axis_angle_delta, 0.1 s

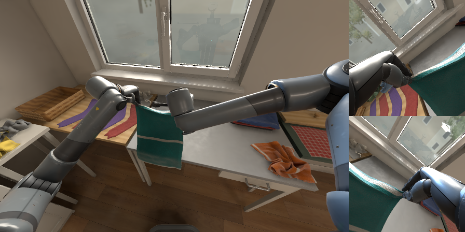R 575 -44 1024, 27 -8 -96, 92 -26 28, 0, tips 16 40 123, 24 54 126, 6 46 123, -13 48 121. L 640 195 1023, 27 -8 -96, -93 26 -28, 0, tips 15 -36 124, 24 -50 125, 6 -53 126, -13 -48 121. Base. Head 0 42. Camera 134 0 1383, 74 0 -67, 0 -100 0

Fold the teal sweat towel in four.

right position: 2.5 -0.7 -1.0; rotation: 0.00 -0.89 0.45 1.1; thumb: 0.5 2.6 -1.2; index: -0.2 -1.8 -0.8; middle: 0.0 -0.5 -0.3; ring: 0.0 0.0 0.0
left position: 2.5 -0.7 -1.0; rotation: 0.00 -1.00 0.00 1.0; thumb: 0.5 -2.9 -1.2; index: -0.1 1.8 -0.8; middle: 0.0 1.0 -0.5; ring: 0.0 0.0 0.0
base: 0.0 0.0 0.0
